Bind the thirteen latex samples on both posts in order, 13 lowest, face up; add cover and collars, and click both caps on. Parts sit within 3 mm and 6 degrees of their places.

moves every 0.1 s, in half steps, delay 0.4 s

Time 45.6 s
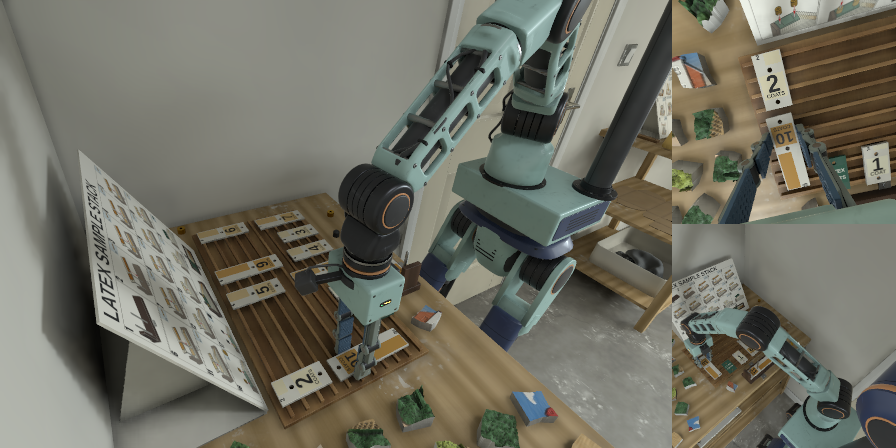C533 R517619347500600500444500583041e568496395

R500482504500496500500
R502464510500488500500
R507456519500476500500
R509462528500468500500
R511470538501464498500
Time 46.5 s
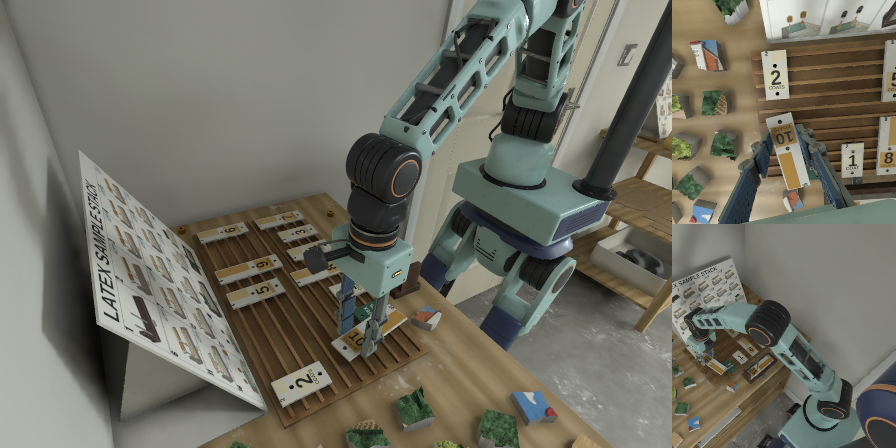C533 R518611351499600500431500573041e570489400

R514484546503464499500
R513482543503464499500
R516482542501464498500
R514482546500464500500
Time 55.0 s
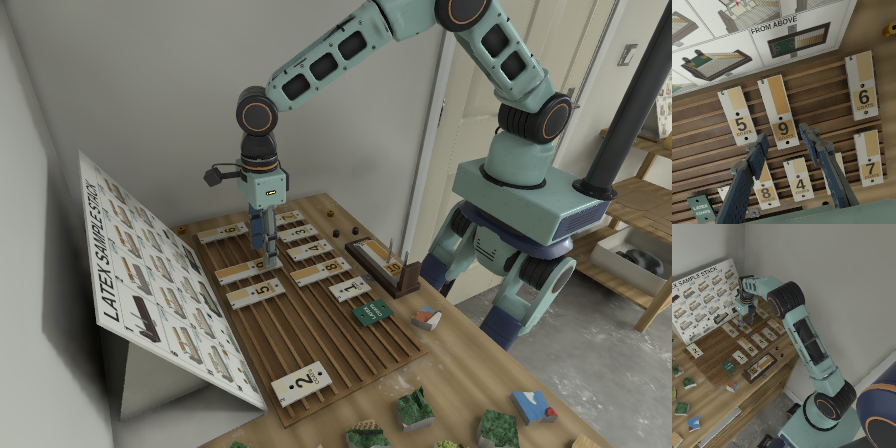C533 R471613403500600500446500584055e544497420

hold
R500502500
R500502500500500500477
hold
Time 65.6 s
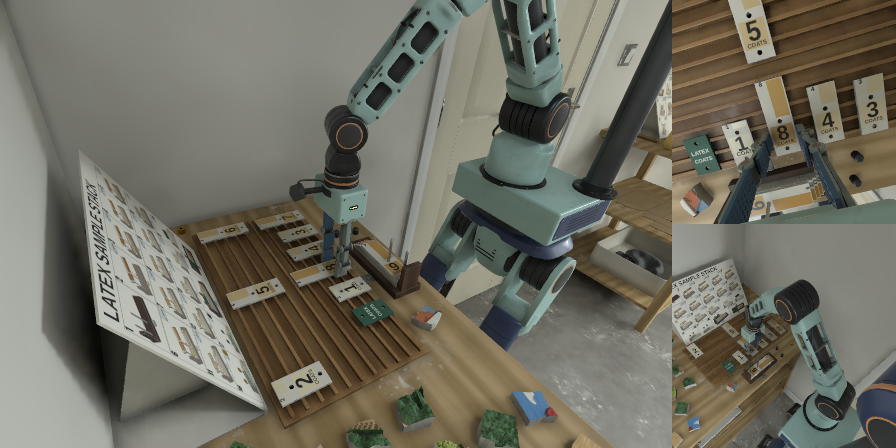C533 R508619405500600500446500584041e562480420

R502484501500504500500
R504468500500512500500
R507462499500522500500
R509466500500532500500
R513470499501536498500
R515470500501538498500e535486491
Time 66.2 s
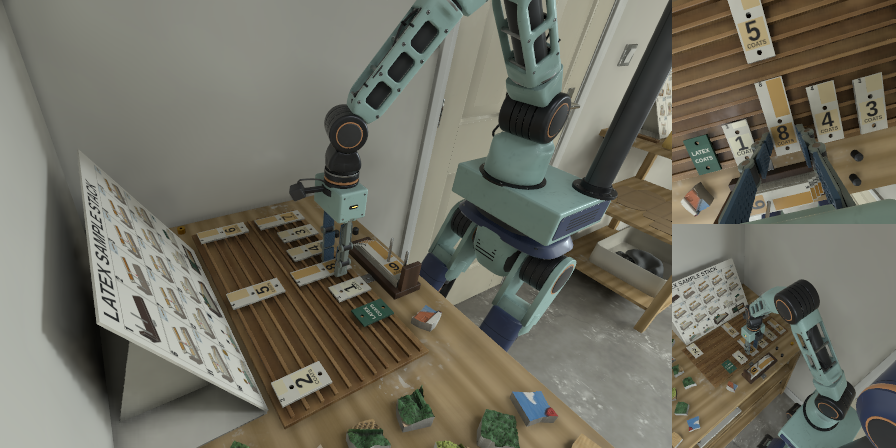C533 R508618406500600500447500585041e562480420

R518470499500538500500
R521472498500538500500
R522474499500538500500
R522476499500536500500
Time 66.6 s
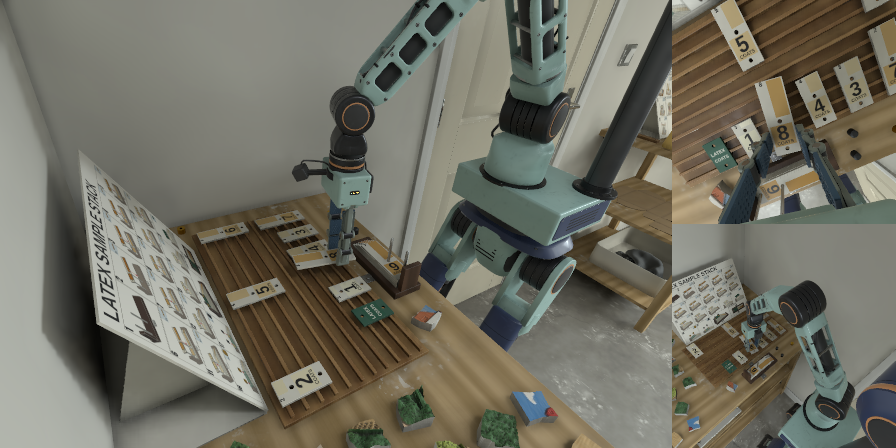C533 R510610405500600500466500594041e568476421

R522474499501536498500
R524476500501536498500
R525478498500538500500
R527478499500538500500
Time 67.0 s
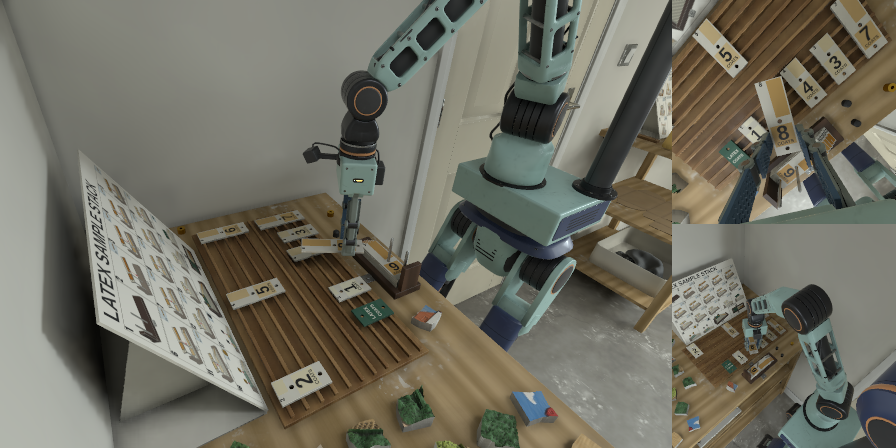C533 R514604405500600500495500600041e576472420

R529480500501536498500
R529484498501536498500
R532488497500538500500
R531490499500538500500
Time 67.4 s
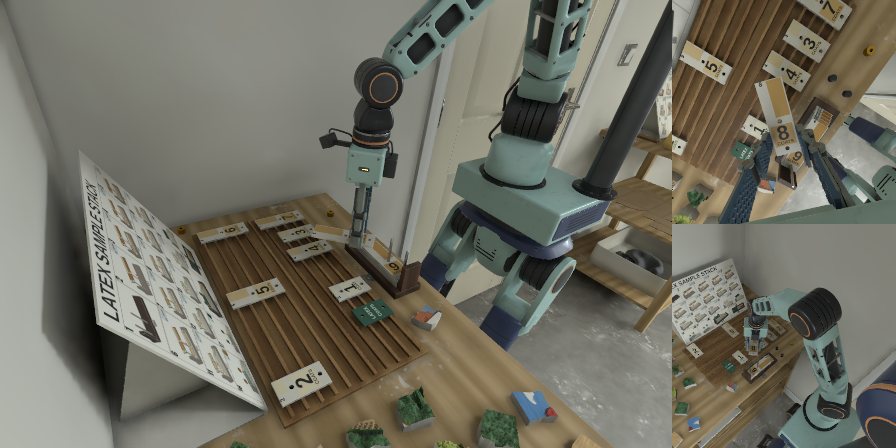C533 R519598405500600500523500597041e583469422

R531492499500536500500
R534494498501536498500
R534494498501536498500
R533496499500536500500
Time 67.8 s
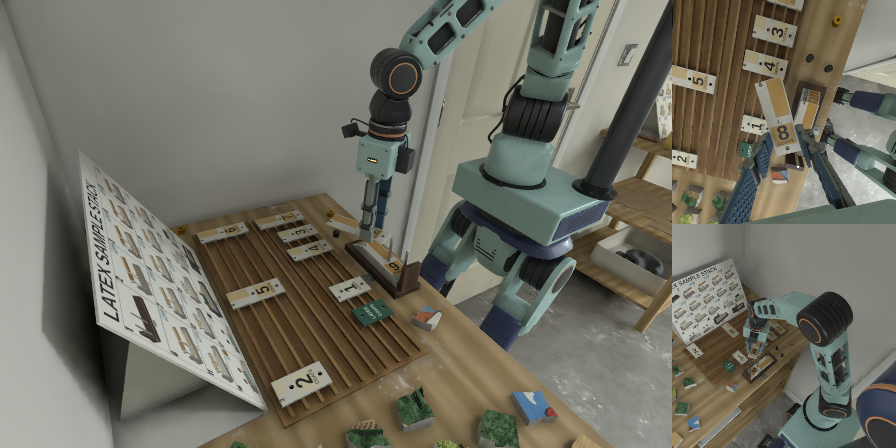C533 R526595405500600500549500587041e589466425

R531496499500534500500
R527498499501528498500
R513498499501518498500
R504500500
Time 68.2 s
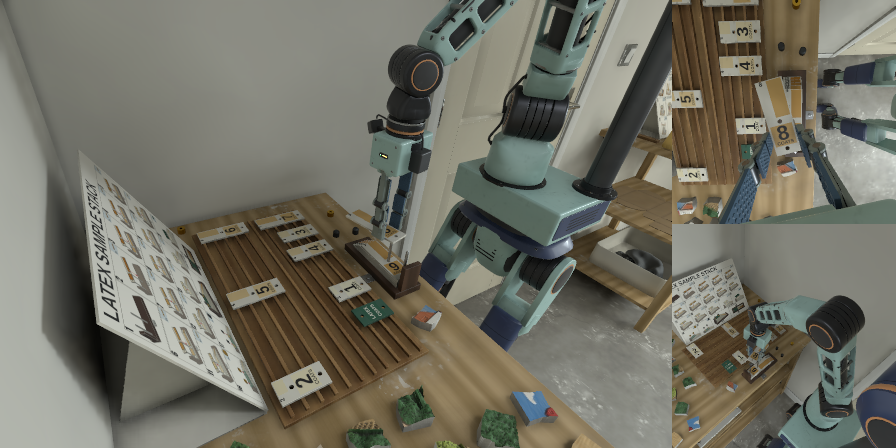C533 R533593405500600500571500570041e594464428

hold
hold
hold
R506514492
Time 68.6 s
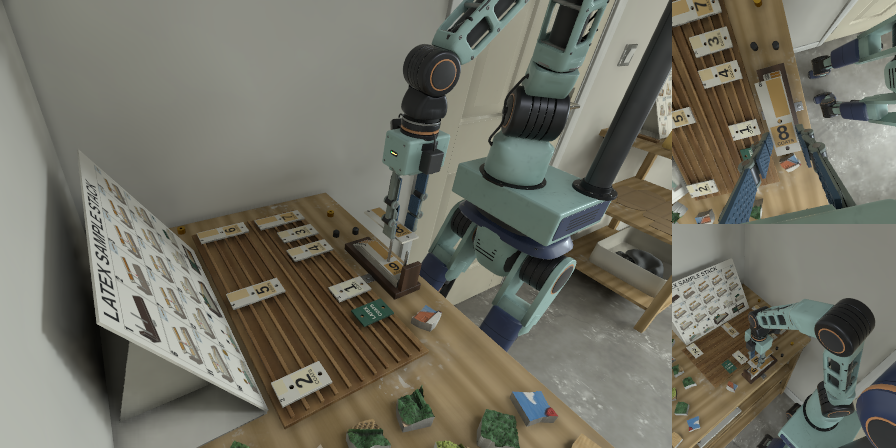C533 R538592404500600501584500554041e597463431

R508526486
R507526490
R503520497
R500520500
R500524500
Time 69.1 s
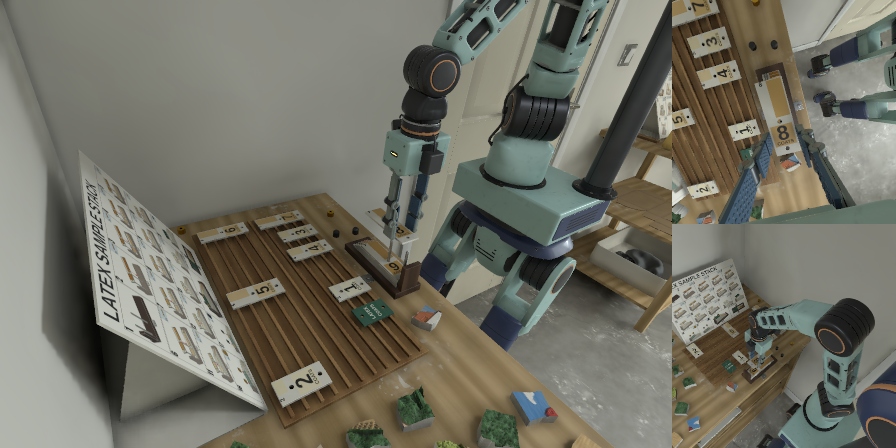C533 R539594404500600500584499554041e597463429

R500536500
R500546500
R500552500
R502550501
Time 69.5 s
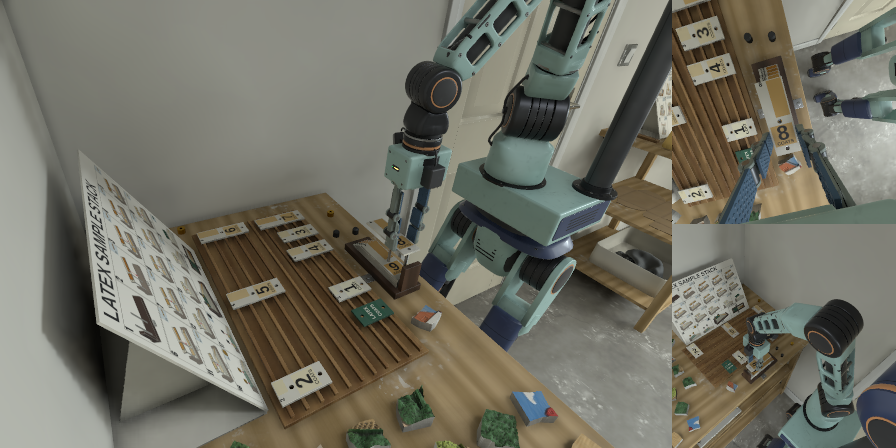C533 R540599403500600501584499554041e596465425

R502536501
R500518500
R500506500499500502500
hold
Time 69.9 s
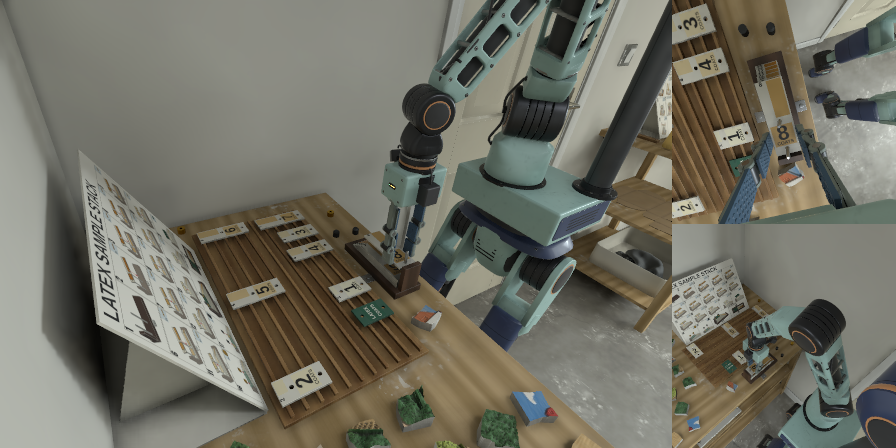C533 R540607403500600501584499554041e591469418

hold
R500500500500500500514
hold
hold
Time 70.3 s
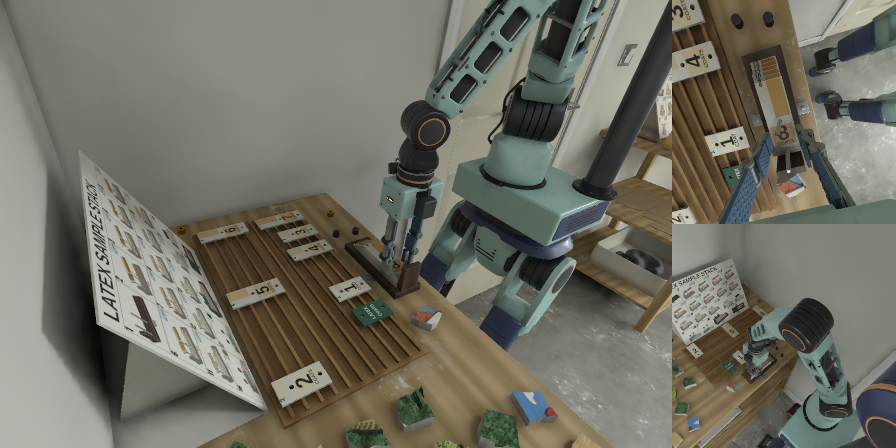C533 R540613403500600501584500554041e588471415

hold
hold
hold
R500478500500494500500
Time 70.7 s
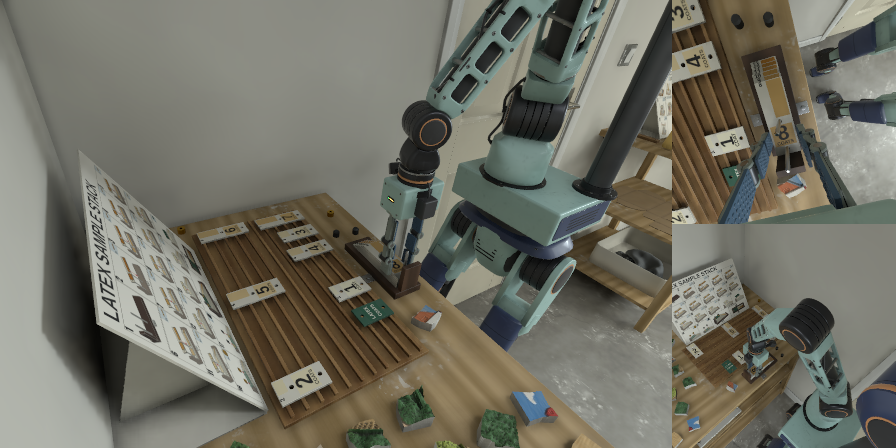C533 R540613403500600501584500554043e588471415

R500456500500488500500
R502436501500478500500
R497430501501468498500
R483438514501464498500
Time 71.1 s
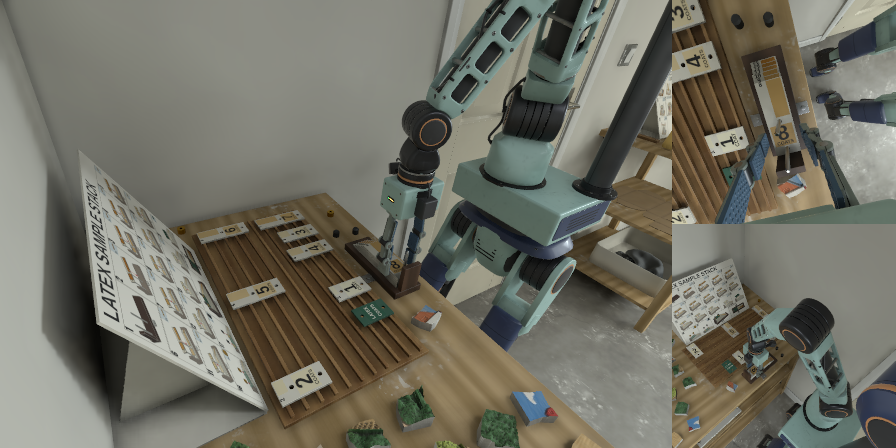C533 R540613403500600501584500554055e588471415

R465454528500464500500
R449474541500464500500
R442492546503464499500e473508492
R439504549503464499500e463512484
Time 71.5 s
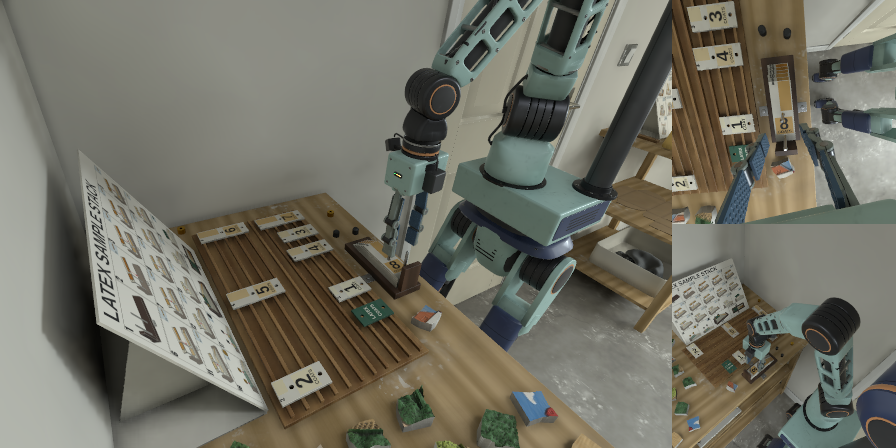C533 R539599403500600500572500569055e594465425

R439510549500462500500e457514487
R439514549499462502500e453514492
R439516547501464503500
R442516546502464501500
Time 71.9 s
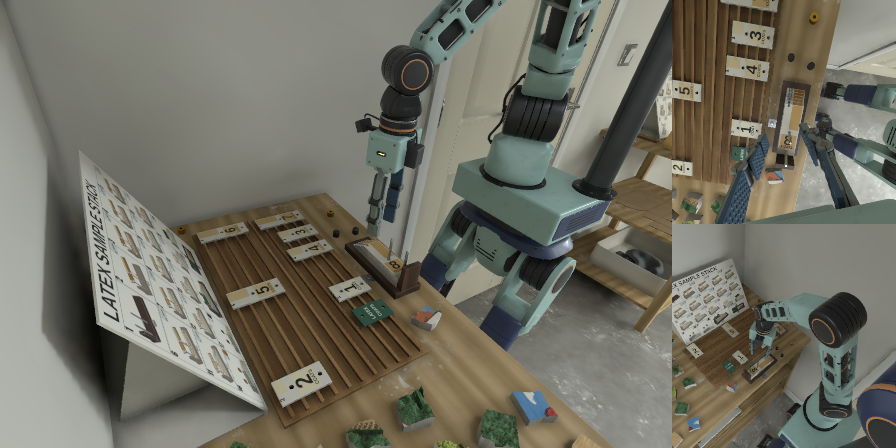C533 R530594410500600500554500584055e591464429

R442518546500464500500
R441518548500464500500
R441516548501464503500
R439516547501464503500
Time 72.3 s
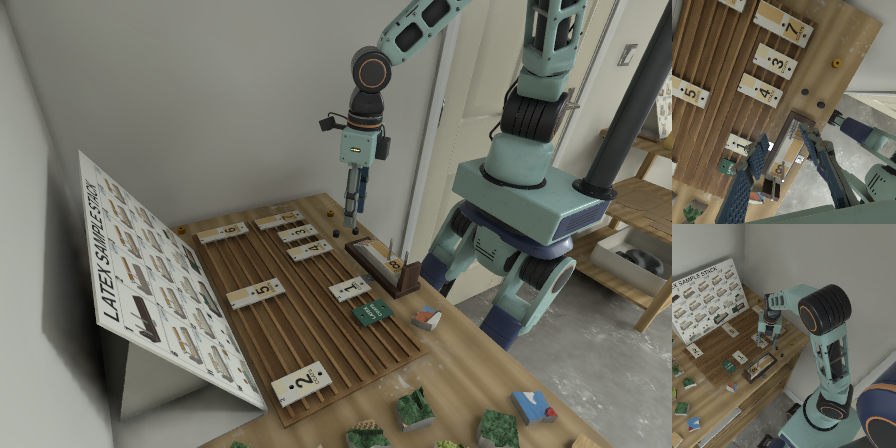C533 R517597421500600500529500596055e581468427

R439518547499464502500
R439518547500464500500
R441516548500464500500
R442516546501464503500
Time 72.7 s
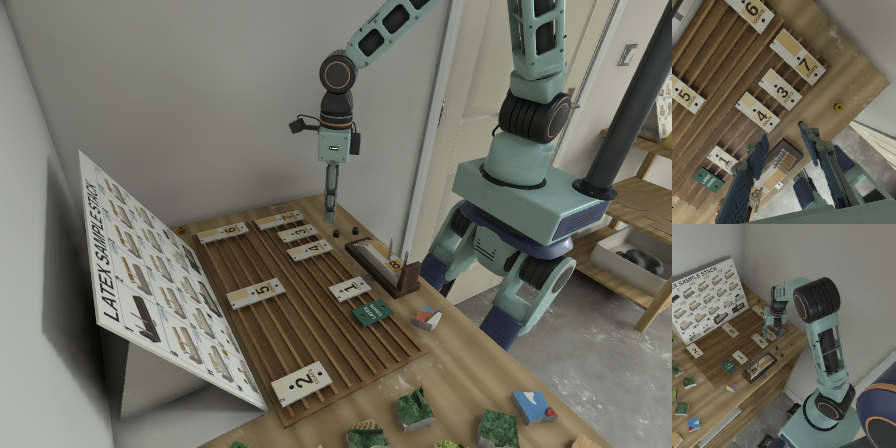C533 R504601431501600500502500600055e569472428

R444518547501464503500
R449524541499468502500
R459528532499472502500
R476528520501478503500
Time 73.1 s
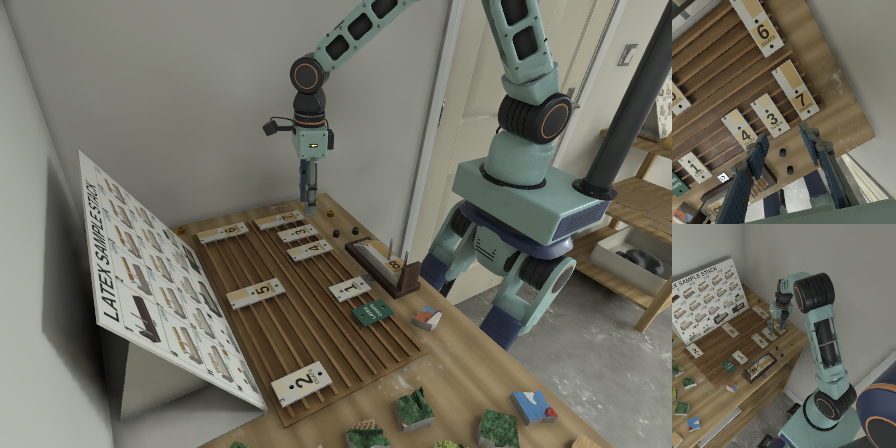C533 R489605442501600500471500596055e557478433

R490526508502486501500
R497516503500494500500
R498504499499498502500
hold
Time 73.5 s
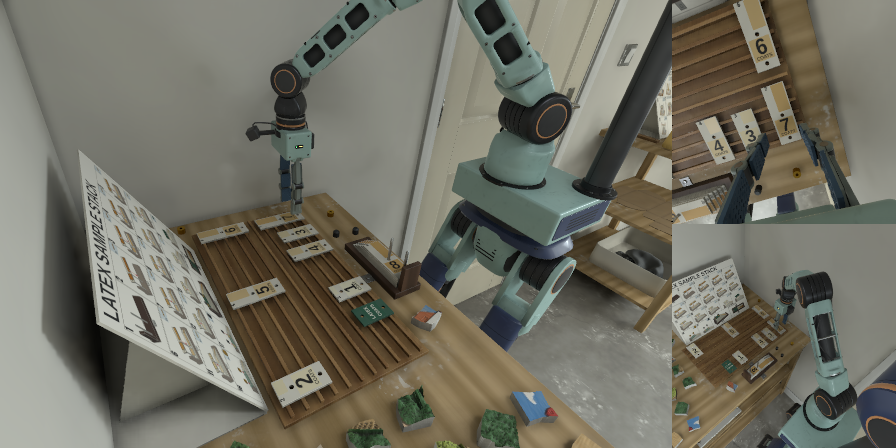C533 R479610450501600500451501587055e547485439

hold
R500512500
R502524501
R503526499
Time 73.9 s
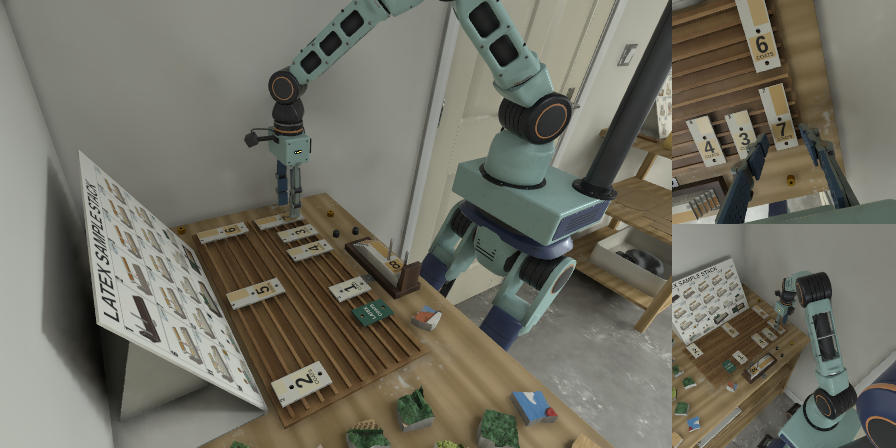C533 R478613451500600500446500584055e544487440

R503520499
R500510500
R500504500
hold
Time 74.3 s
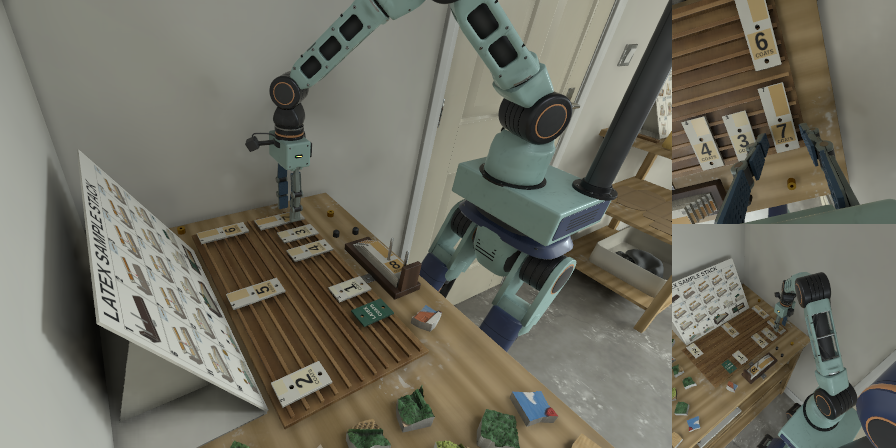C533 R478616451500600500446500584055e544488440

R500500500500500500477
R500500500
hold
hold
hold
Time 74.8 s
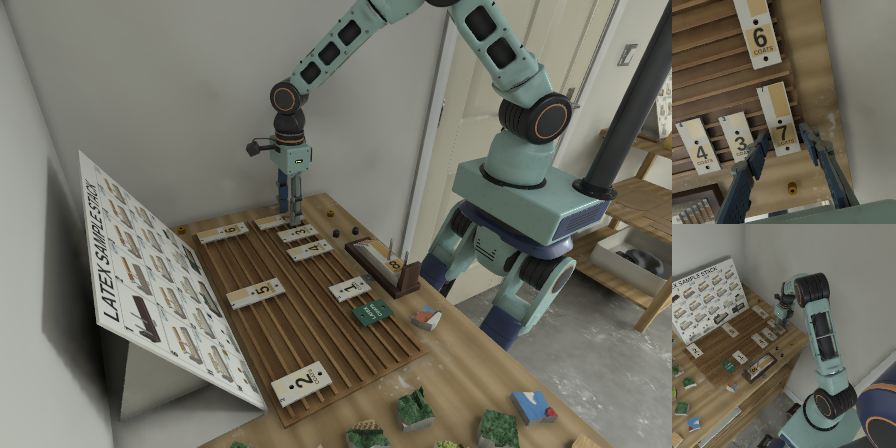C533 R478619450500600500446500584055e542489440

hold
hold
hold
R504478495500506500500
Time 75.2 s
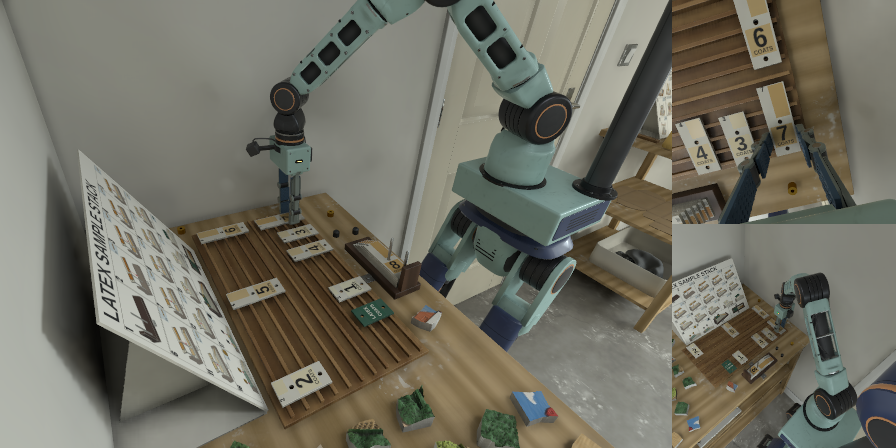C533 R478619450500600500446500584041e542489440

R513458490500514500500
R526452481500526500500
R537462471501534498500
R545470463501538498500e544472465
R551476459500538500500e546474466
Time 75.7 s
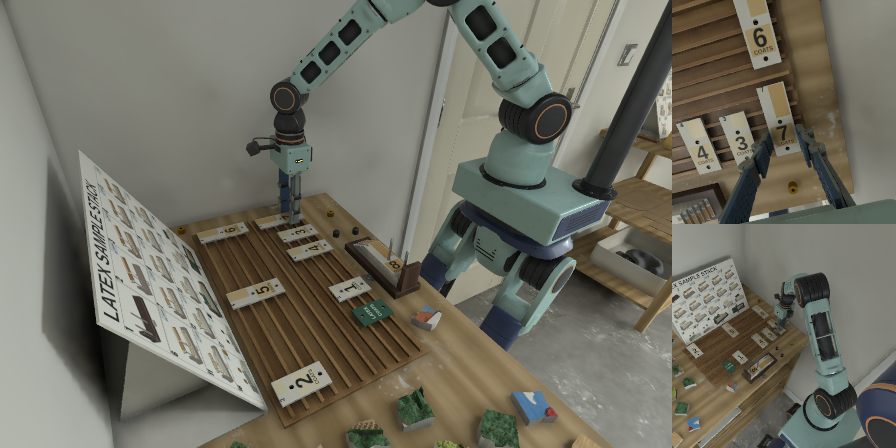C533 R478618450500600500446500584041e543488439

R553480460500538500500
R553482460501538498500
R554482458499538497500
R552482458499540497500
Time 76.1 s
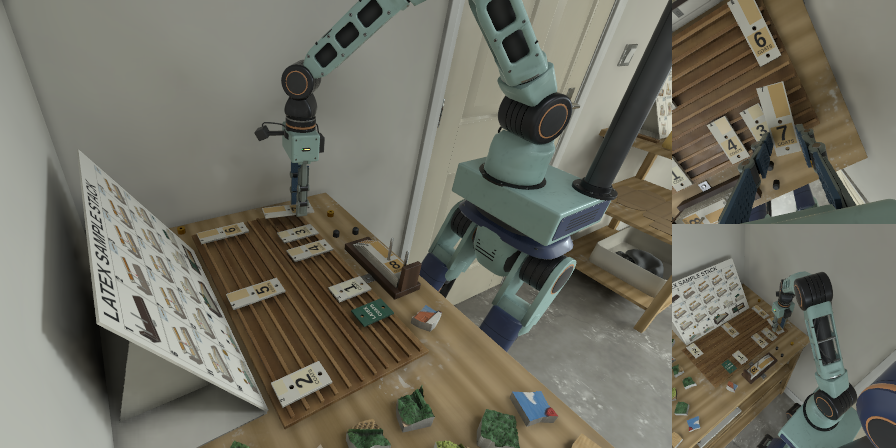C533 R486608444500600500468500595041e553481434

R551482459500538500500
R551482459500538500500
R551480459498538499500
R551480459499538497500
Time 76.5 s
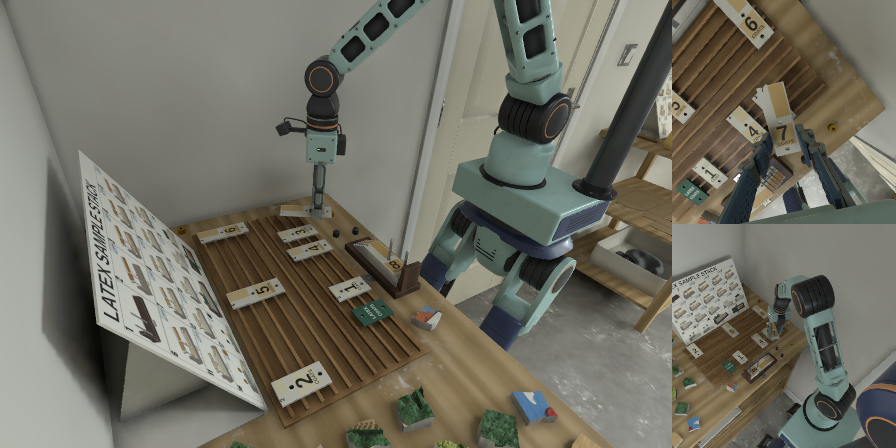C533 R496604437499600500493499600041e563475429

R554482458501538498500
R553482460501538498500
R554482458500540500500
R554484458498540499500
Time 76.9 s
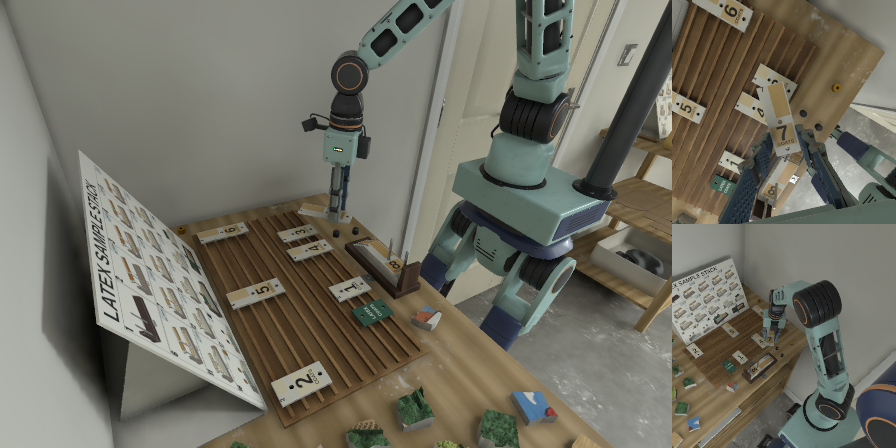C533 R509600427499600500526500597041e575470427

R555486457499538497500
R552490458501538498500
R551492459500538500500
R549494463500534500500
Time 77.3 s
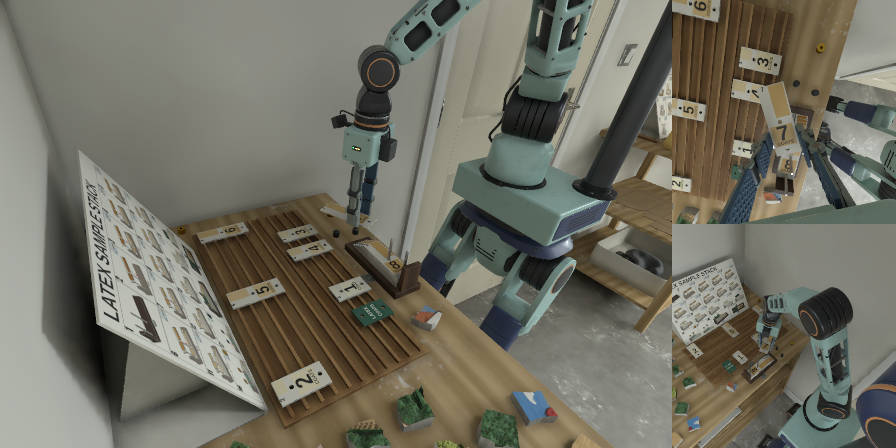C533 R521596418499600501553500585041e586467427

R540494470499528497500e526496501
R527496479499520497500
R514498489500510500500
R504500495500504500500
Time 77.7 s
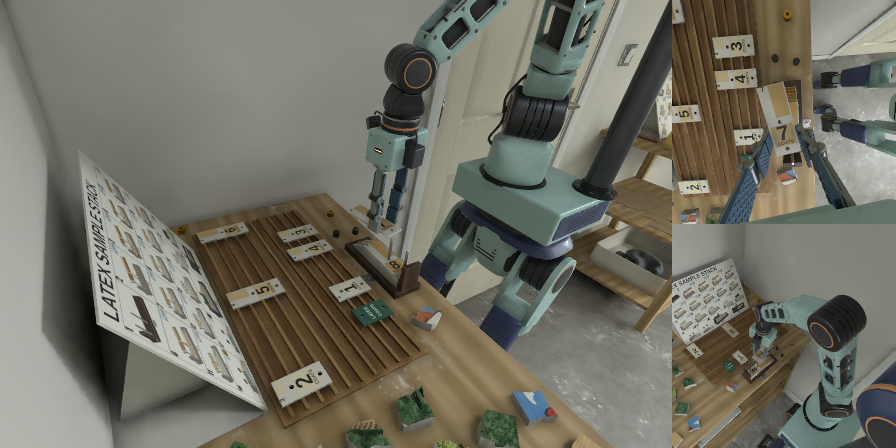C533 R532593409499600501574500567041e594464429

hold
hold
hold
hold
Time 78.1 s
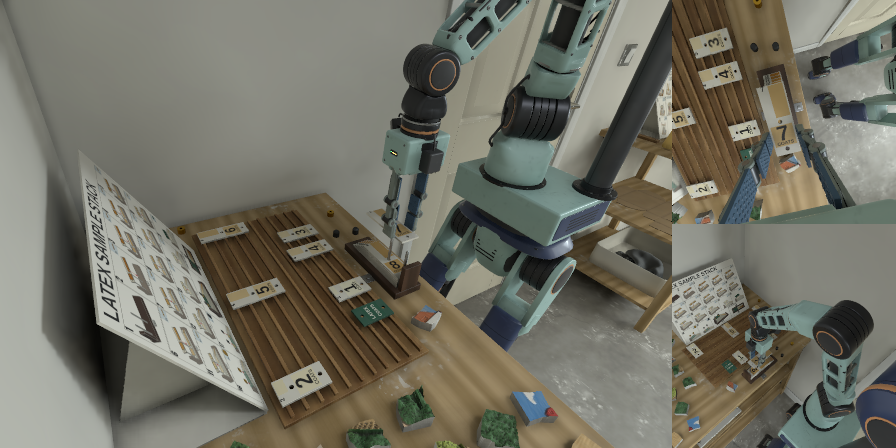C533 R539592405500600501584500554041e599463429

R505514494
R508526488
R505528489
R502522496
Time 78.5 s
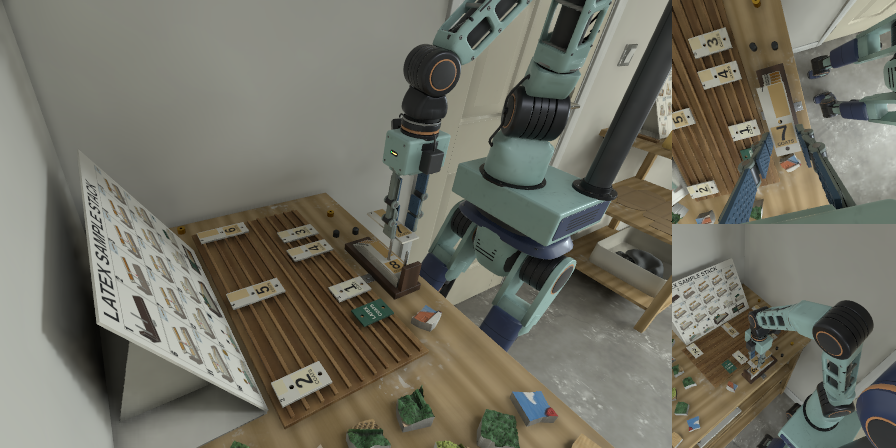C533 R539592405500600501584499554041e598463429

R500520500
R500522500
R500532500
R500542500
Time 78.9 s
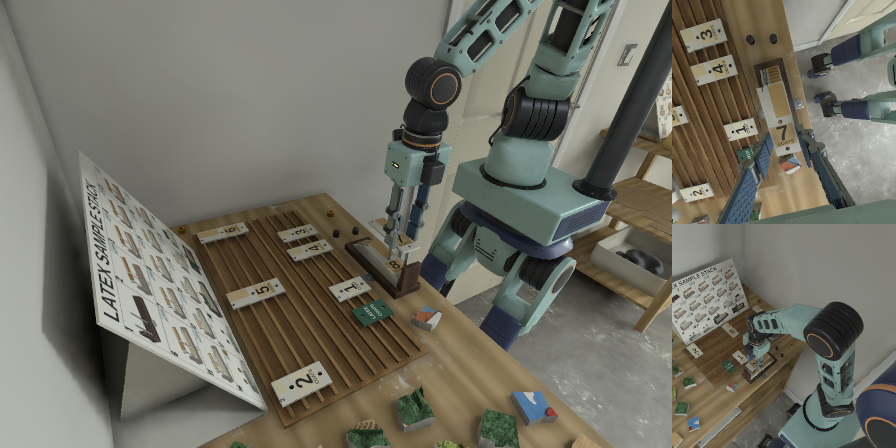C533 R540597403500600501584499554041e598465425

R500546500
R500546500
R500534500
R500518500
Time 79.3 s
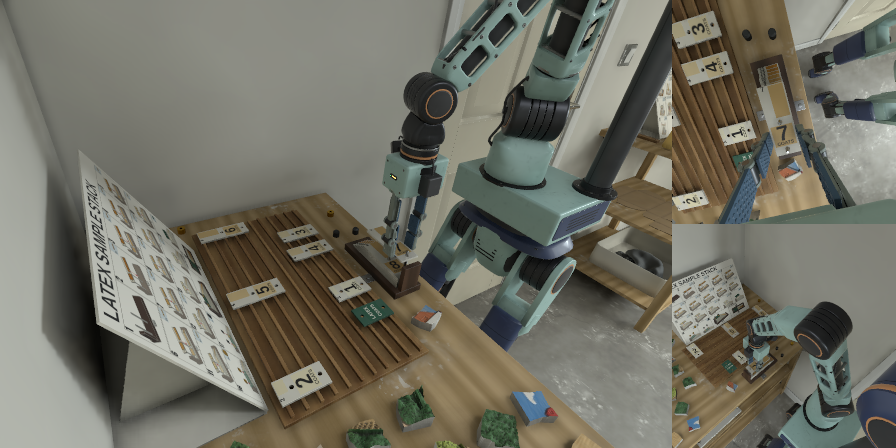C533 R540603403500600501584499554041e595467421

hold
hold
R500500500
hold
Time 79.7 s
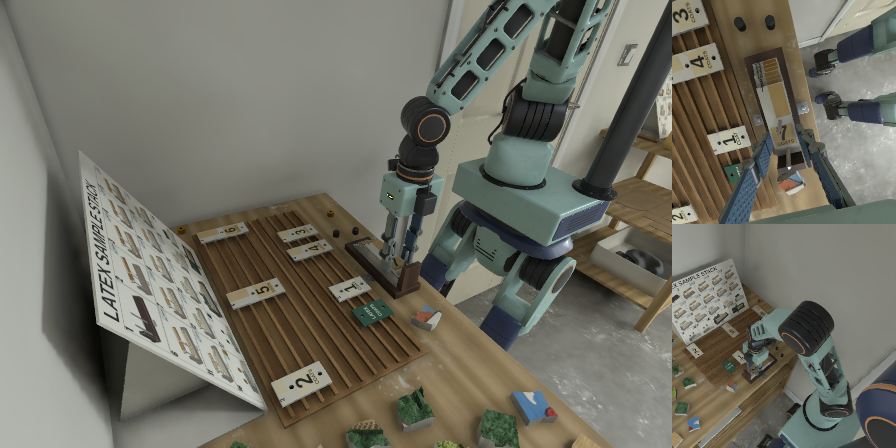C533 R540612403500600501584499554041e590471414

R500500500500500500514
hold
hold
hold
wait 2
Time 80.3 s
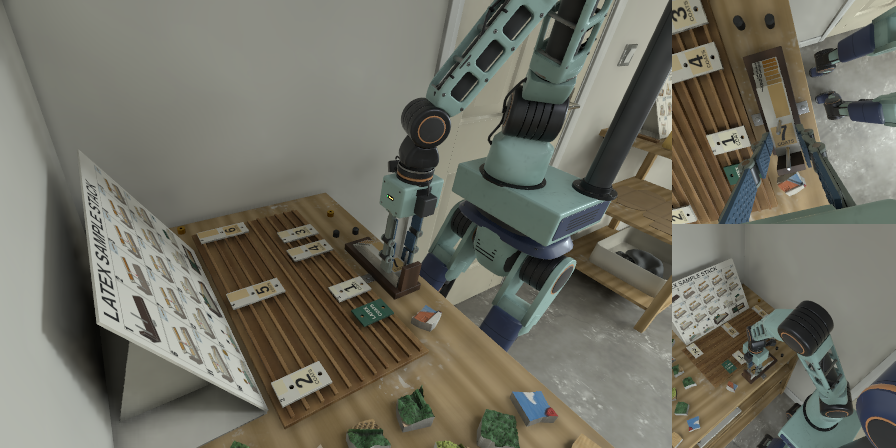C533 R540612403500600501584499554041e590471414

R499478502500496500500
R499454502500488500500
R500432500500478500500
R495422502500470500500
R464440512500464500500
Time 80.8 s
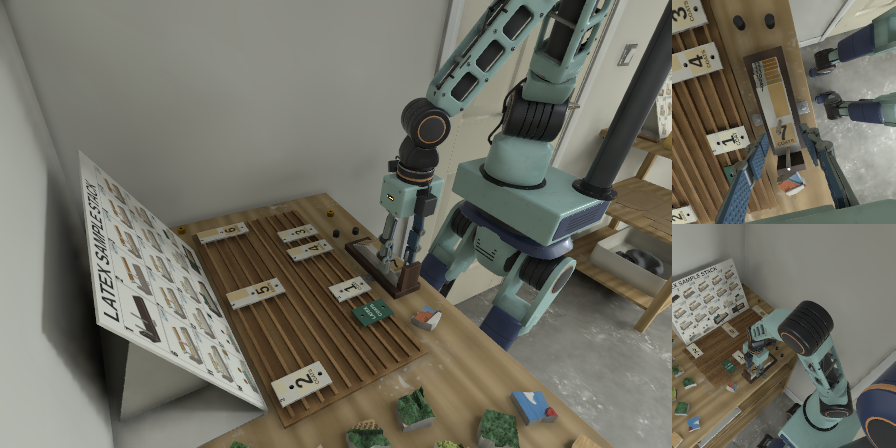C533 R540612403500600501584499554055e590471414

R430466524500462500500
R413492529503462499500
R411504528503464499500
R413510529500464500500
